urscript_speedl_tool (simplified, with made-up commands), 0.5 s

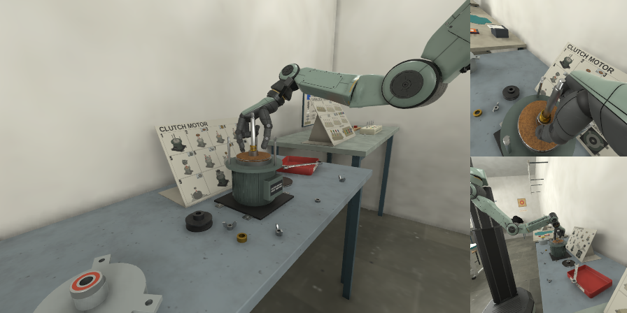R 53 138 717, -8 94 -33, -98 0 22, 34, tips 20 19 149, 19 92 150, 8 53 87, -13 48 78. Base. Camera 337, -1 24 97, 100 4 0

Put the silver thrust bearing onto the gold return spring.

speedl(in_tool([0.005, 0.001, -0.014, 0.00, 0.00, 0.00]), a=5)
rq_move(179)
set_thumb([0.000, 0.000, 0.000])
set_index([0.000, 0.000, 0.000])
set_middle([0.000, 0.000, 0.003])
set_ring([0.000, 0.000, 0.002])
set_base([0.000, 0.000, 0.000])
